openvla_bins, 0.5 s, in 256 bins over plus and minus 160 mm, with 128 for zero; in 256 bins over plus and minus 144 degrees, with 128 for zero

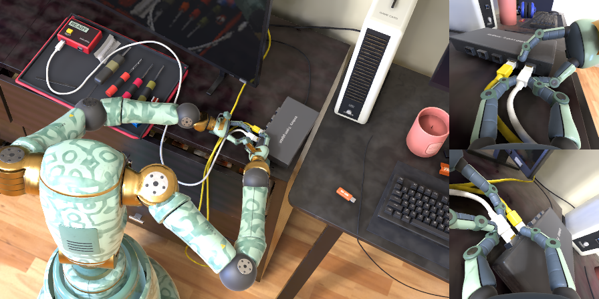R 96 -38 1967, 10 -68 73, 78 -40 -48, 21, tips 0 -32 97, 0 0 94. L 63 -37 1977, 93 30 20, -17 85 -49, 7, tips 0 7 95, 0 -11 97. Camera 1714, 5 -50 -87

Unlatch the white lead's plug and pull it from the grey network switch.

128 128 128 129 127 129 8 128 127 128 128 132 128 124 126 129 128 128 128 0 128 128 128 128 128 128
